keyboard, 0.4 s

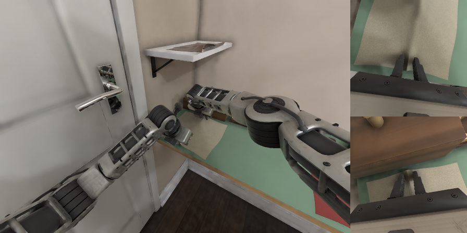R 152 391 575, 33 82 47, 82 0 -58, 22. L 31 391 404, 32 83 45, 82 0 -58, 23. Base. Head 0 34. Camera 408, 0 56 83, 100 0 0

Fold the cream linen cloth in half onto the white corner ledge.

R> d1 x5 L> s1 x6
